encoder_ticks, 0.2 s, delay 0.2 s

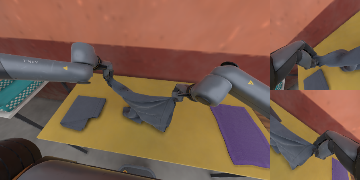R joints 31 72 -25 133 -126 81 -121, 452 -147 547, 0 6 -100, 100 1 0, 0, tips 18 46 120, 25 59 124, 6 57 124, -13 53 121. L joints 117 94 -125 139 56 -50 78, 518 217 587, 0 1 -100, -100 4 0, 0, tips 16 -43 122, 24 -58 125, 6 -56 124, -13 -51 121. Torso joints 822. Base. Head 9 49. Camera 126 12 963, 65 10 -75, 15 -99 0
2406,2864,1766,3557,620,2968,671,0,18,46,120,25,59,124,6,57,124,-13,53,121,3377,3119,621,3627,2684,1482,2933,0,16,-43,122,24,-58,125,6,-56,124,-13,-51,121,822,0,0,2048,2146,2602

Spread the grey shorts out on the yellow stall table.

2422,2790,1667,3464,512,2926,644,0,21,64,111,24,42,117,6,49,120,-13,52,121,3245,3046,642,3538,2580,1579,2959,0,20,-66,110,23,-39,117,6,-48,120,-13,-51,121,822,0,0,2048,2147,2601
